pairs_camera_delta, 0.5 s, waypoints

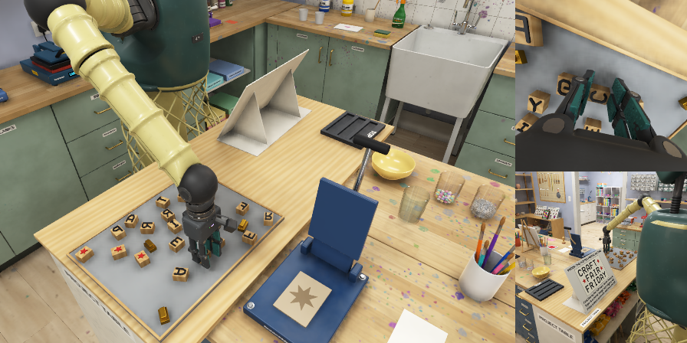R -130 208 916, 0 78 62, -55 52 -65, 33. Base. Camera 770, 0 -79 -62

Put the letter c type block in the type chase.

position x=+0 y=-20 z=-16 grip=-9 | base forward=+0 left=+0 turn_left=+0.0
